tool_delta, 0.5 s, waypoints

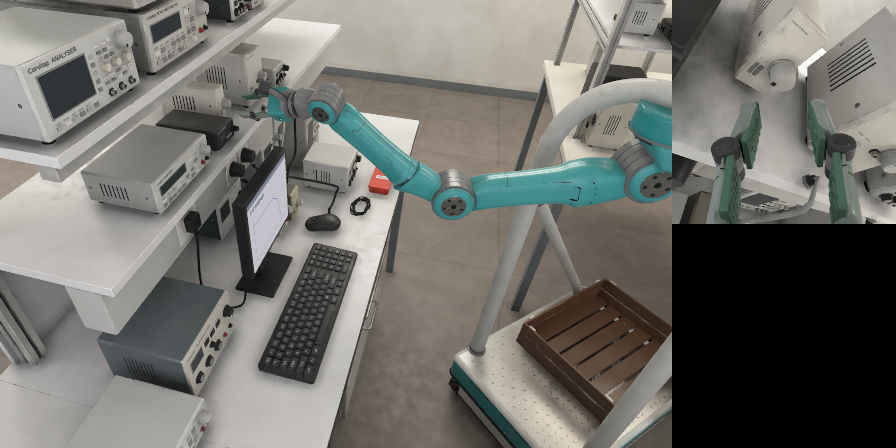R -213 525 1102, -87 24 43, 14 -71 69, 36. Camera 1842, 2 64 77, 100 -2 0

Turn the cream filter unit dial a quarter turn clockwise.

R508500543500500500500
